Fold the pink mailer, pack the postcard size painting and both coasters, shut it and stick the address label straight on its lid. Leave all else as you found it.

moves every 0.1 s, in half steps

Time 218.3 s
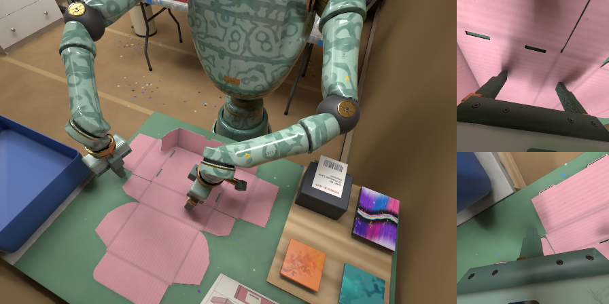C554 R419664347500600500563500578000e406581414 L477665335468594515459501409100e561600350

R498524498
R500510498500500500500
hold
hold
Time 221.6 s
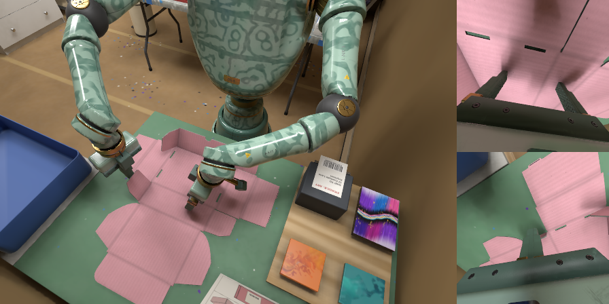C554 R432652340499600500561500580000e414576406 L478665334469594515459501409100e561600351

R555500473486466505500e515494489
R551506475476468500500
R550514477469478489500
R544524478464490475500
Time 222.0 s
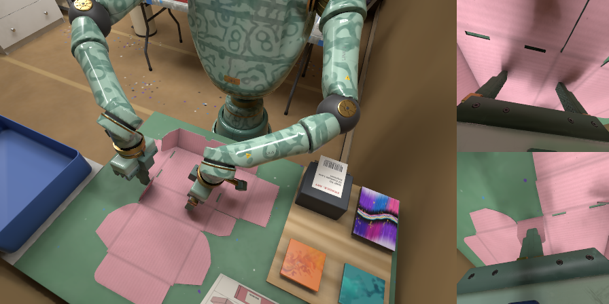C554 R444653335502599483543514589000e414577407 L478665334468594515459501409100e561600350

R536530481465500465500
R523532486474502472500
R517532491488502483500
R509520495
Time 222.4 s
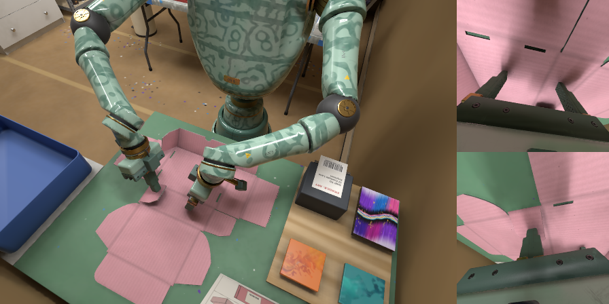C554 R450659332521592466546522586000e409585413 L478665334469594515459501409100e561600350

R498502498502500500500
R484478505513498515500
R469462513524502528500
R450466522536516525500
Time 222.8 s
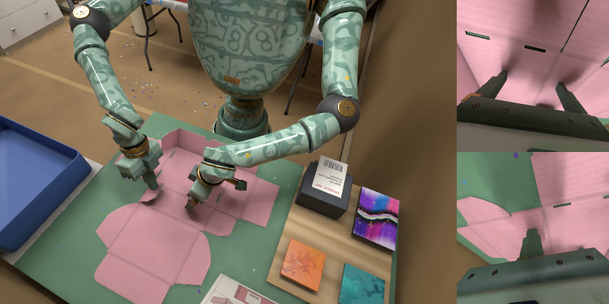C554 R447655333511596473544519588000e411581410 L478665334469594515459501409100e561600350

R431478530545532514500
R415492547537532507500e496474498
R408504566526520504500e461480527
R410512588514510503500
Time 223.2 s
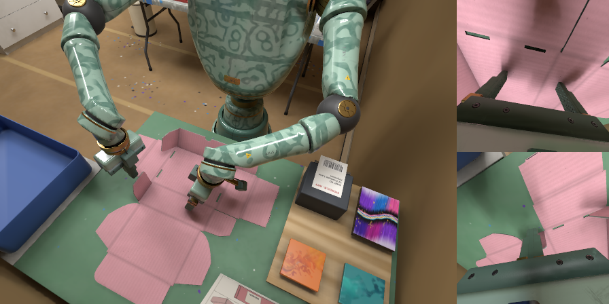C554 R430653343501600497560502580000e409575410 L478665334468594515459501409100e561600351

R422518603
R437520619
R453522624
R466532609
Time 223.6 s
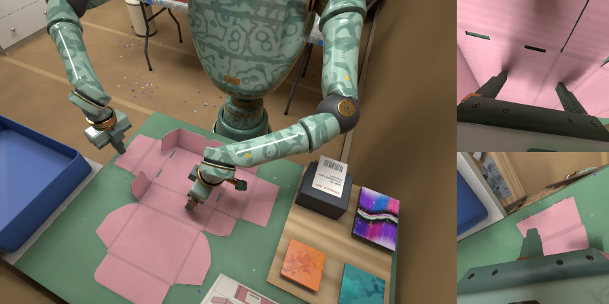C554 R416657368500600499561501579000e391573430 L478665334469594515459501409100e561600350

R474542586
R486544547
R496540518
R500524500
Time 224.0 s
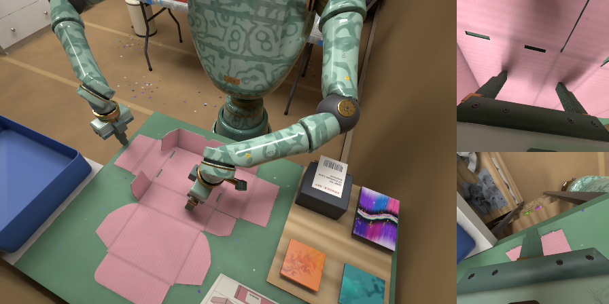C554 R413665379500600499561501579000e387577439 L478665334469594515459501409100e561600350

hold
hold
R515508487 L502528502
R530506479 L502530500
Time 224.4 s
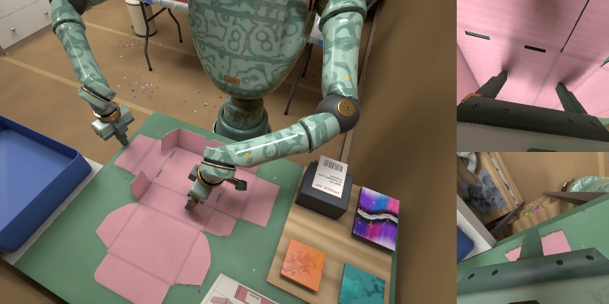C554 R413665379499600500561500579000e388577438 L478665334469594515459501409100e561600350

R528506478500498498500
R518506484
R515502485
R513496487
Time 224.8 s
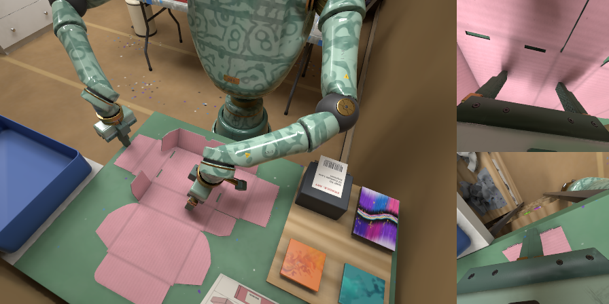C554 R415665378498600501561500580000e389577436 L478665334469594515459501409100e561600350

R515488487
R515480485
R515484485
hold
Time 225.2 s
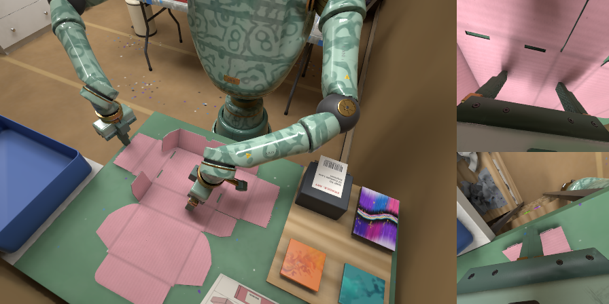C554 R415663378498600501560500580000e389576436 L478665334469594515459501409100e561600350

hold
hold
R501502492
R490506497e495498510
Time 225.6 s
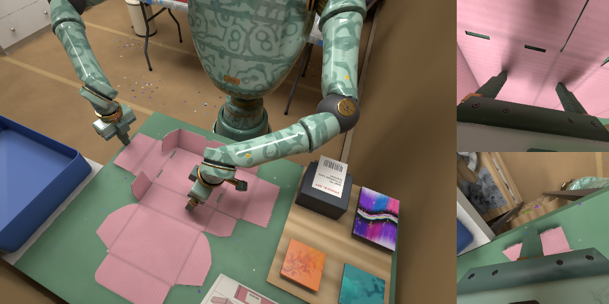C554 R415663378499600501560500580000e388576436 L478665334469594515459501409100e561600350

R488514497
R496522496
R507516495
R513504491
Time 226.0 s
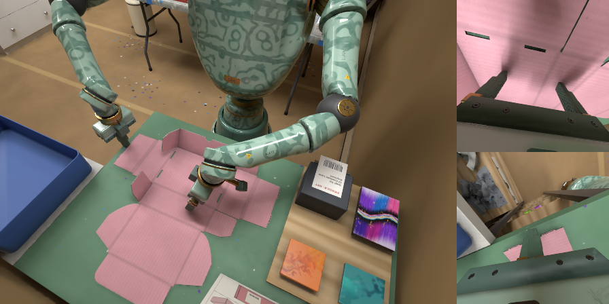C554 R415665378500600500561500580000e389577436 L478665334469594515459501409100e561600350

R517504491
R515500491
R517490491
R517478491
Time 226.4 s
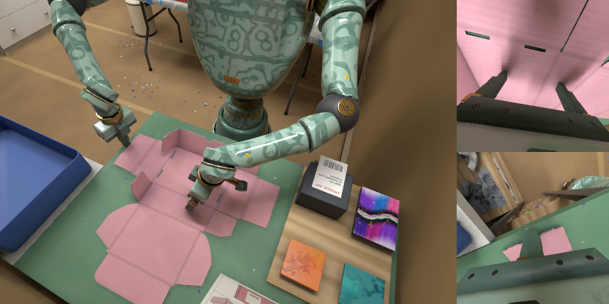C554 R415664378498600500561501580000e389576435 L478665334469594515459501409100e561600350

R521470490
R523468486
R528468484
R532468483
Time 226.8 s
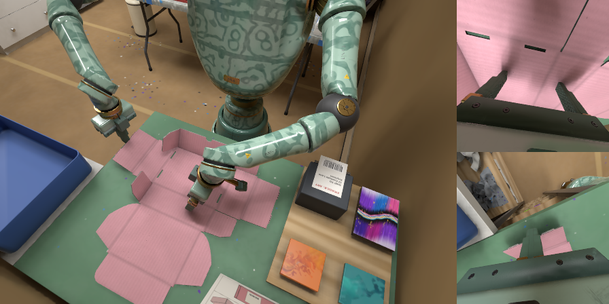C554 R417657377498600501561501580000e388573435 L478665334469594515458501409100e561600350

R538474479
R542480478
R546490476
R546498478
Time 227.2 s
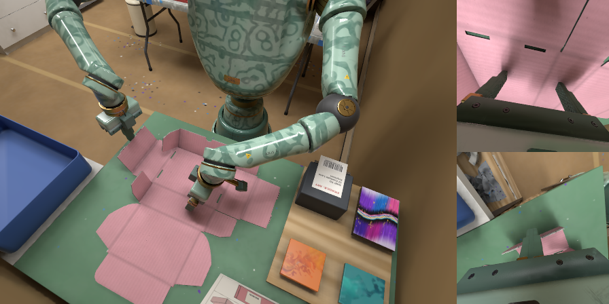C554 R425652373499600500560500580000e390570431 L478665334469594515458501409100e561600350

R540502480
R536504481
R532516483
R523526486
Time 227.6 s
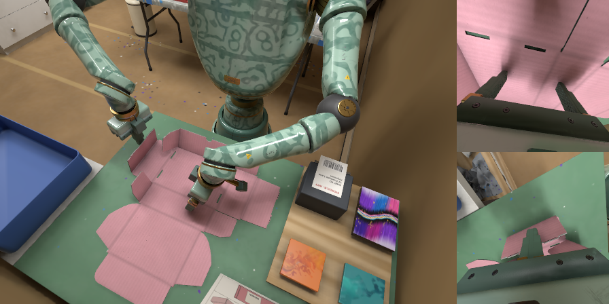C554 R433653370500600500561500580000e394571426 L478665334469594515458501409100e561600350

R502538496
R483548507
R479550506
R490544503
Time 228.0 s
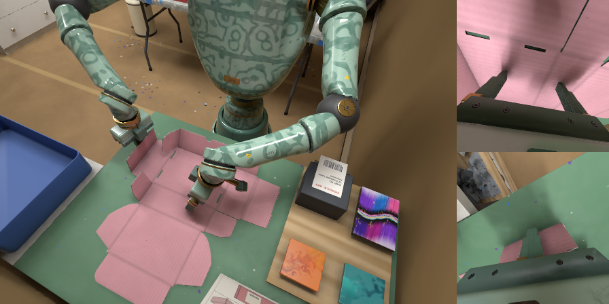C554 R430663371500600500561500580000e395576426 L478665334469594515458501409100e561600350

R502528496
R509512493
R511506493
R511504493
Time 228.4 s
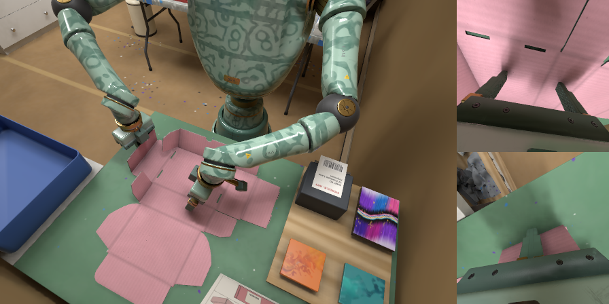C554 R431665371499600500561500580000e395578425 L478665334469594515458501409100e561600350

R511500493
R511492493
R513480493e501482494
R515472491
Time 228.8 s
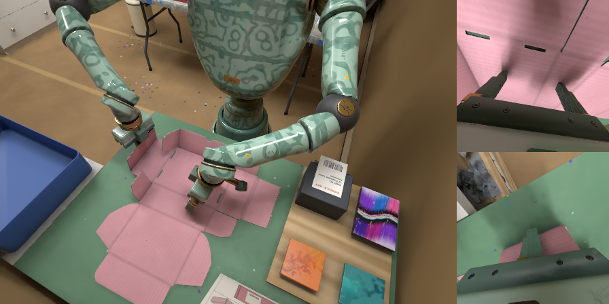C554 R431662371499600500561501580000e395576425 L478665334469594515458501409100e561600350

R519466490
R523464486
R530466485
R534466483
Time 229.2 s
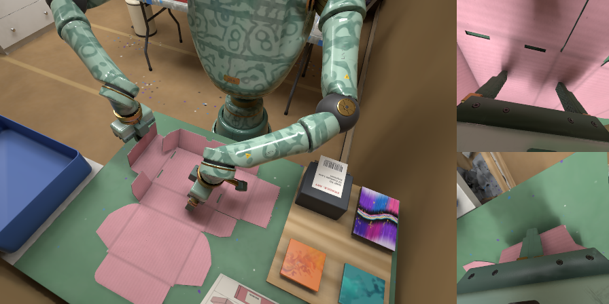C554 R434654370498600500561501580000e396572423 L478665334469594515458501409100e561600350

R538472481
R540478480
R542484480
R540490480
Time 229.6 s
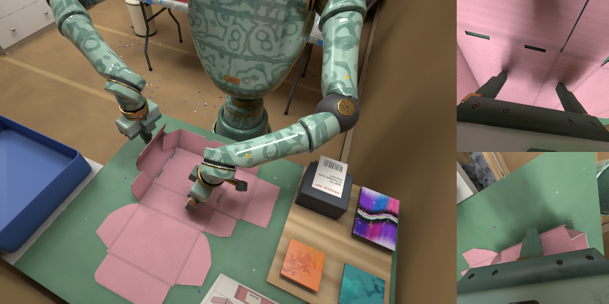C554 R441648366499600500560500580000e398568419 L478665334469594515458501409100e561600351

R536494481
R532494483
R532502483
R534512481
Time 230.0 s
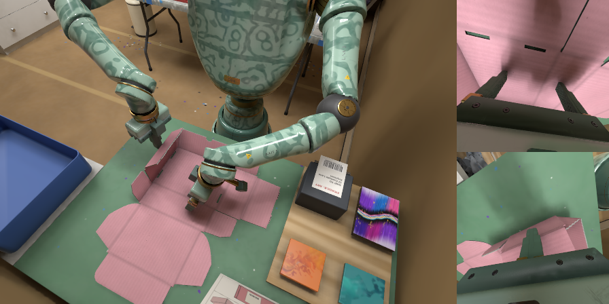C554 R448648363500600500561500580000e403568415 L478665334469594515458501409100e561600350

R538518481
R538518479
R534516483
R519510490
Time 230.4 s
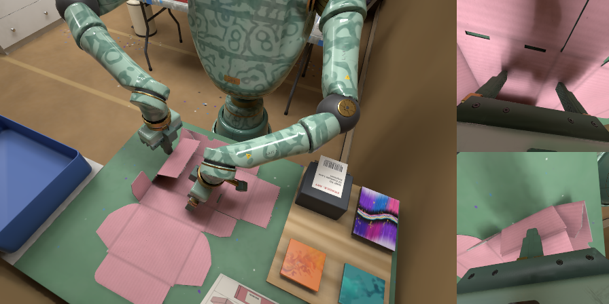C554 R456651360500600500561500580000e409570410 L478665334469594515458501409100e561600350

R488496503
R454480516
R434450522500496500500
R432422520500490500523
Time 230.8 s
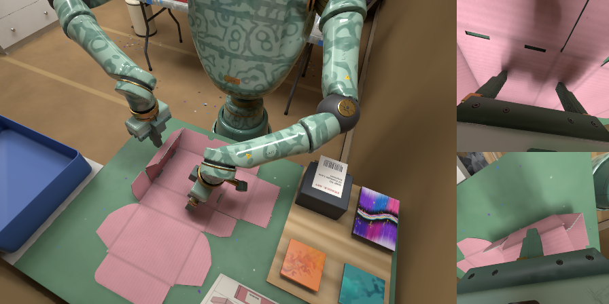C554 R446643364500600499559501581000e403567415 L478665334469594515458501409100e561600350

R457400510500474500500
R490396497502462500540 L502524504498502500493
R534428477502468500531 L510498505
R572472462502484500539 L519464508498500500487
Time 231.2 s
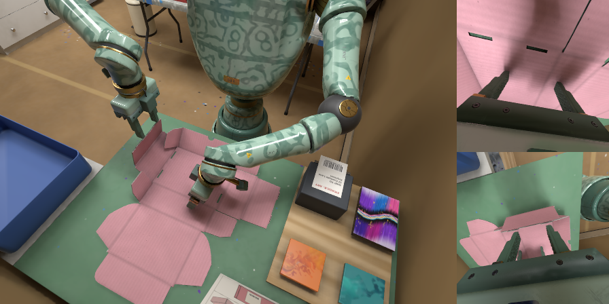C554 R448626362500600500541500591068e400557418 L479664335470594515458501409081e562600350

R594498456 L531418511498498502500
R598514459500498500516 L544394520496496500479
R579554469e565530450 L560412546493496491500
R552594479 L574444569489498485479
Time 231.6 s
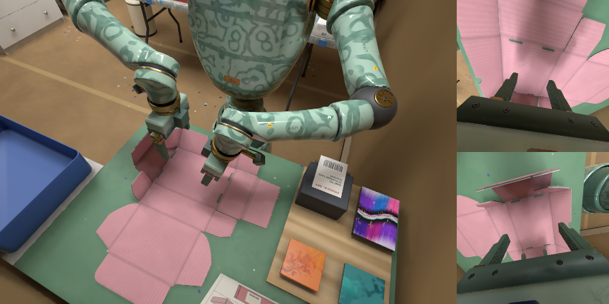C554 R466633354500600501539499592100e415559405 L490645342472596510460498408046e575591346

R527622488 L585470584486498483500
R508630497 L588484588486498481479
R500622502 L592490593484500478500
R498602502 L588494592484500478482
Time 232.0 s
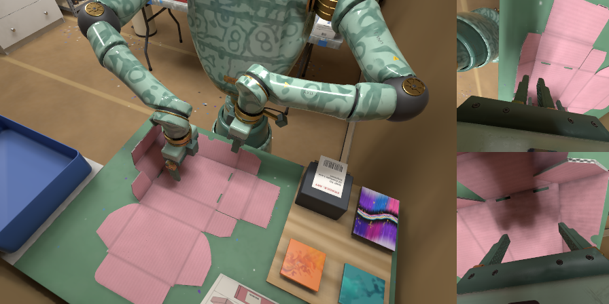C554 R469659353500600501539499592100e422576402 L508642361486599498461492408003e586584346

R498574502 L581506582484498482500
R498548502 L568524566481498486500
R500524502 L541564532474498496500
R498524504 L512598499469500505500
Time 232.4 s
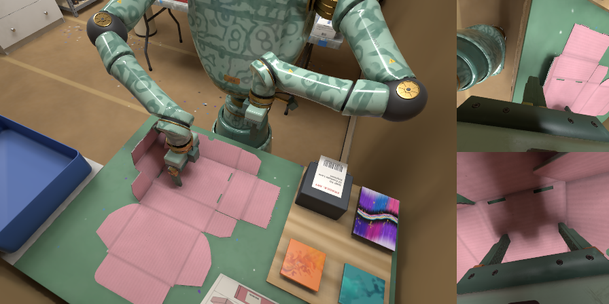C554 R468665353500600500539500592099e424582402 L520651372491598481461479410000e588587348

L494592477471500511500
L486568473473500512500
L490536481483500509500
hold
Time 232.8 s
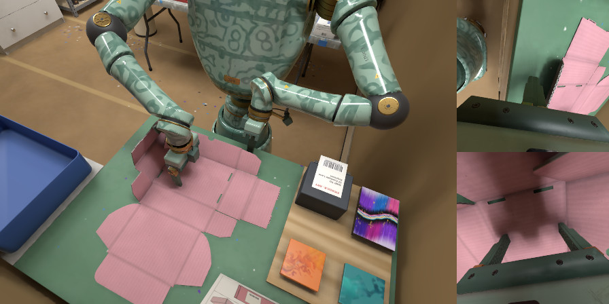C554 R468665353500600500539500592099e424582402 L518663368485593466463463415000e589598353

hold
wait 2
L498500496
L497502494
hold
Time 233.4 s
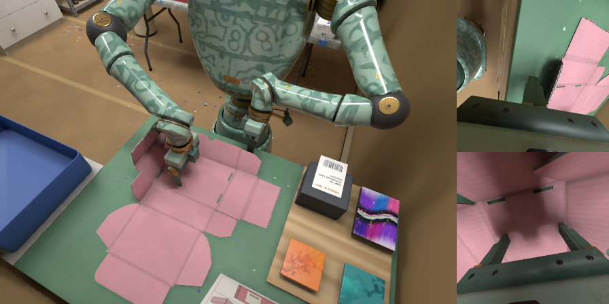C554 R468665353500600500539500592099e424582402 L518663367485593466463462415000e589598353

L498500496
hold
hold
L506500482496500502500
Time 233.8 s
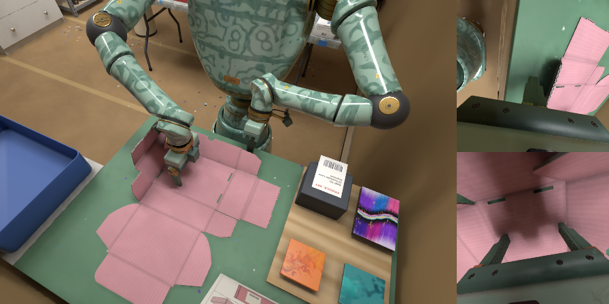C554 R468665353500600500539500592099e424582402 L518663367485593465463462415000e589598353

L511500465494502501500
L516500457496502502500
L514500455
L507496450
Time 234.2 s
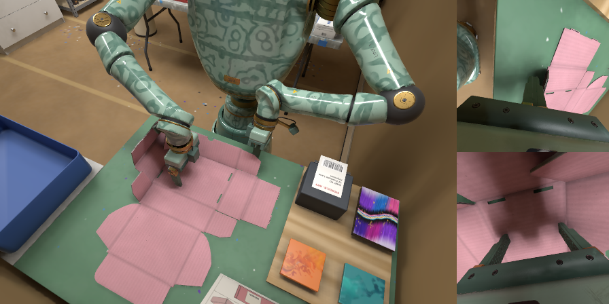C554 R468665353500600500539500592099e424582402 L521663358483591463463459417000e595595353

L497490444502500500500
L483482444512500501500
L470478451522500502500
L457476460526502506500
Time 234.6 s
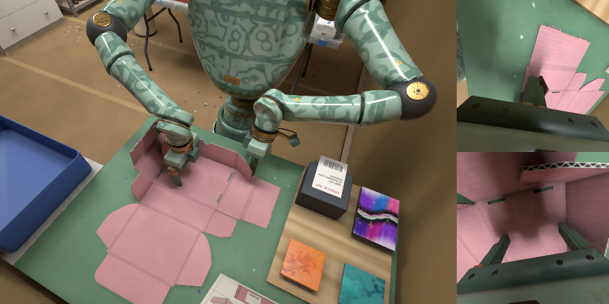C554 R468665353500600500539500592099e424582402 L517659347482594473463468413000e596589351

L446478471529502511500
L437482486531502513500
L434488500529504513500
L438496518525504508500
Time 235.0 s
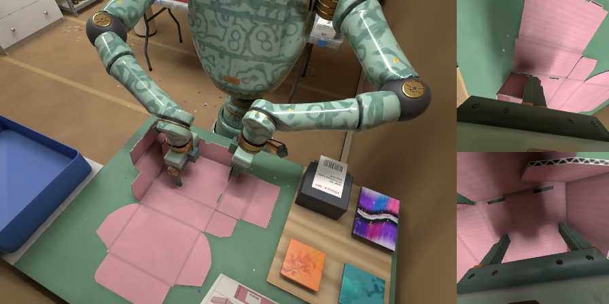C554 R468665353500600500539500592099e424582402 L504656345473596493464484408000e590586348

L443502531520504504500
L452510540
L466514541504502500500
L484508525
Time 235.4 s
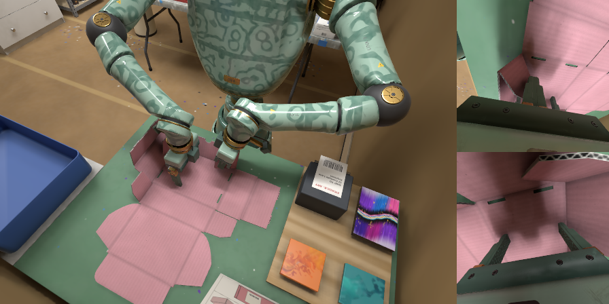C554 R468665353500600500539500592099e424582402 L495658353472596501462490408000e581589347

L500500498
L521494470498498502500
L543490450494498499500
L565496446484496495500
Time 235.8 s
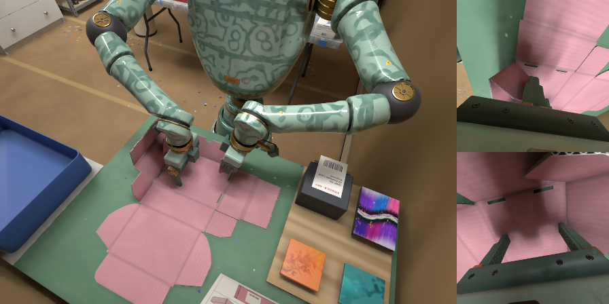C554 R468665353500600500539500592099e424582402 L501656346473596497463487408000e585588347

L573504444475492488500e544478504
L550510418486486481500e507478495
L518510387504480478500
L502510370516478477500
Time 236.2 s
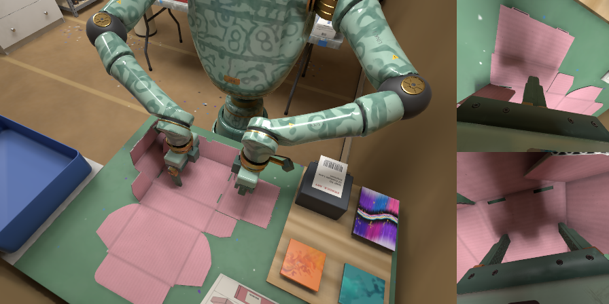C554 R468665353500600500539500592099e423582402 L510658327487599490471487405000e587584346

L498512371518478478500
L494522391516482483500
L493534417511486487500
L496540455507492493500
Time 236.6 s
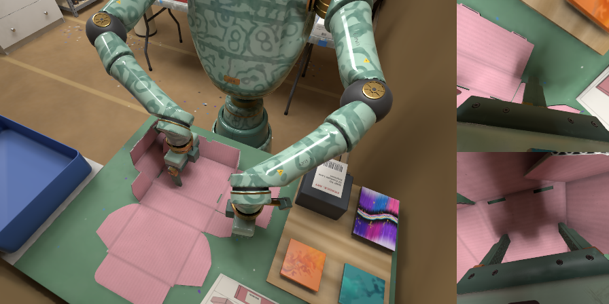C554 R468665353500600500539500592099e423582402 L510663306500600500482500402000e568585344

L495538484
L496524498
L498508500498500500500
L498508500
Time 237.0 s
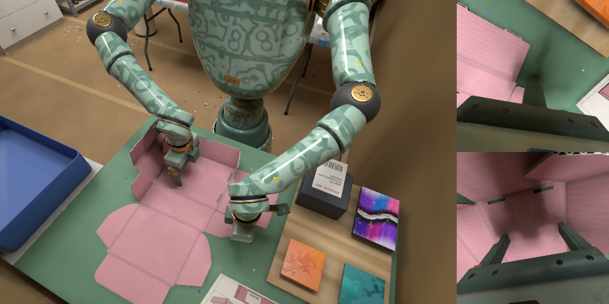C554 R468665353500600500539500592099e424582402 L509666305500600500483500401000e564588345

hold
L496508502
L481508508
L467508513
L469508513
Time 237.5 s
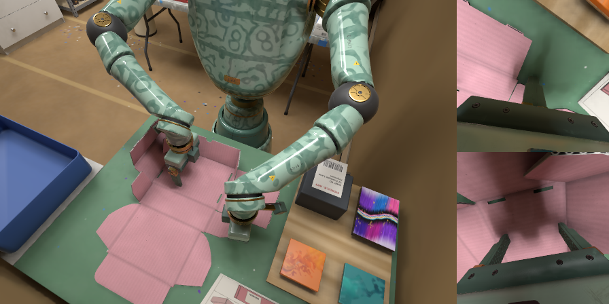C554 R468665353500600500539500592099e424582402 L507666306501600500483500401000e562588345

hold
R500524502 L489504505
L489498505
L489488505
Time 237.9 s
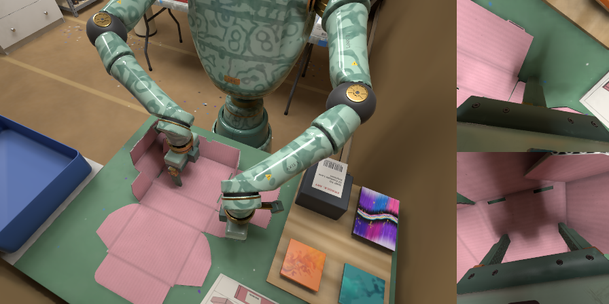C554 R468665353500600500539500592099e424582402 L506666306501600499483499401000e562588345

L488482505
L488488505
L488496505
hold
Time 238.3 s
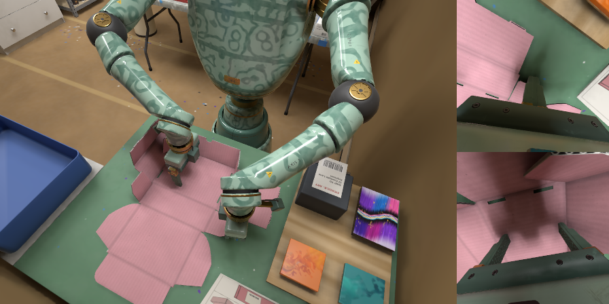C554 R468665353500600500539500592099e424582402 L506664306501600499483499401000e563586345

hold
L500504500
L509508495
L509518495
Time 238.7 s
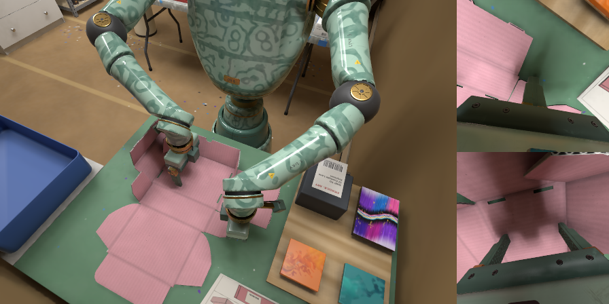C554 R468665353500600500539500592099e424582402 L507665306500600500483500401000e563587345

L502524498
L492516503
L485506507
L481506508
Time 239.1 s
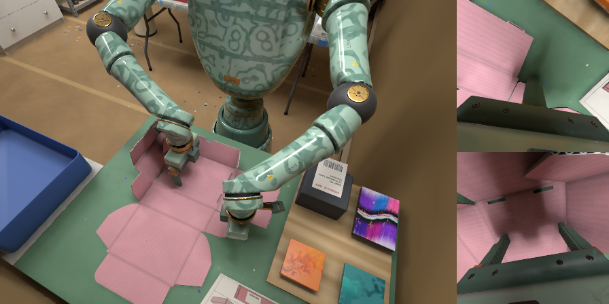C554 R468665353500600500539500592099e424582402 L507666306500600499483500401000e563588345

L483502507
L483492507
L483480507
L481468508
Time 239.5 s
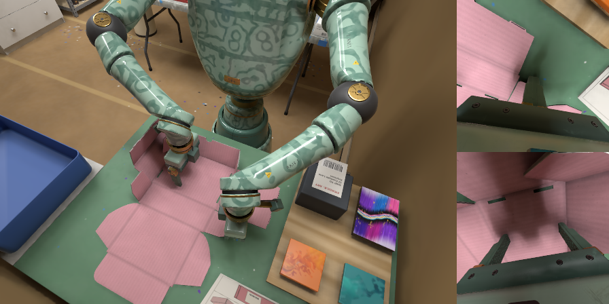C554 R468665353500600500540500592100e424582402 L506664306501600499483499401000e562587345

L477462512
L468460515
L460462518e484474495
L450470524
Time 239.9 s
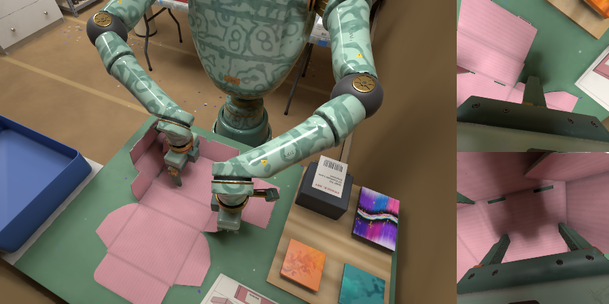C554 R468665353500600500540500592100e424582402 L501654309501600499483499401000e562582344

L441482527502504504500
L439498527495520506500
L444500523485534507500
L446506523484532519500
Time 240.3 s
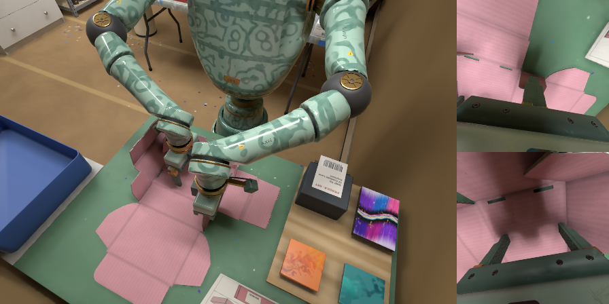C554 R468665353500600500540500592100e424582402 L489653314496600493467492406000e556581344

L448514521487522531500
L454524518496510544500
L463530515503502551500
L475534510507498537500
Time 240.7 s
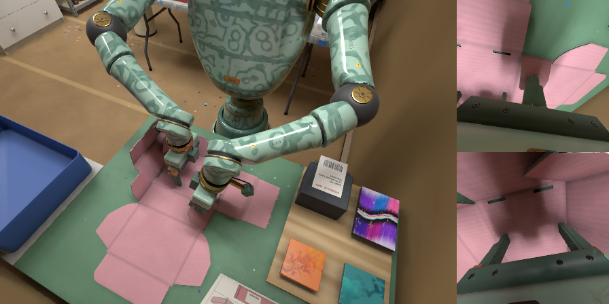C554 R468665353500600500540500592100e424582402 L480658318465593491466479408000e564589345

L484532505504498520500
L490520501503500508500
L500504498502500498500
L515480491496500480500
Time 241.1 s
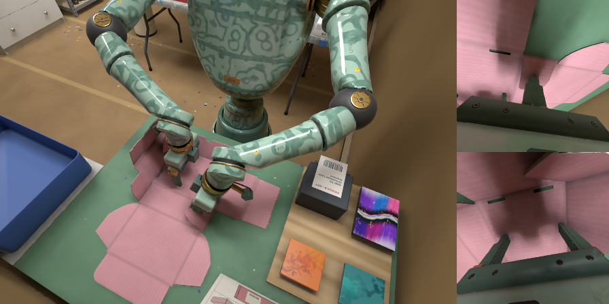C554 R468665353500600500540500592100e424582402 L479660319463593493467479408000e566593347

L530462485493498463500
L549462474506484456500
L563476468518472457517
L565484470517484465500
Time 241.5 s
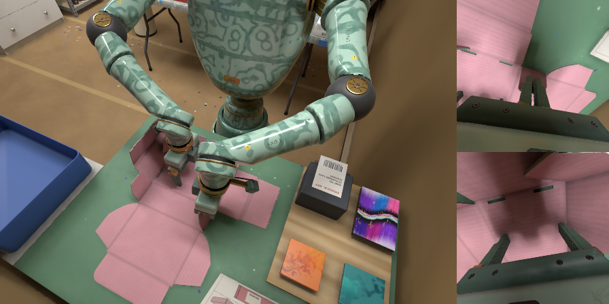C554 R468665353500600500540500592100e424582402 L490653314492600496473494404017e559583344

L556490477512506475540
L540498484507520487531
L523508490503524494534
L508516497502516498500
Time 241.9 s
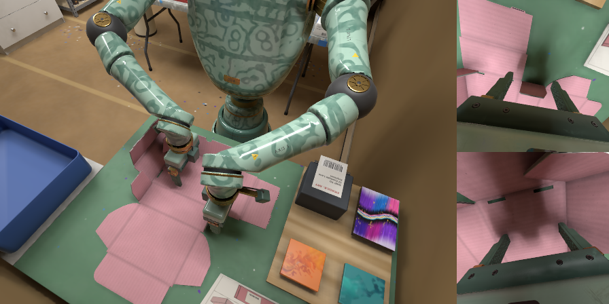C554 R468665353500600500540500592100e424582402 L497653312500600501461501408080e559582344

L498520500504506498528
L494522501
L490520503502500498504
L473516514
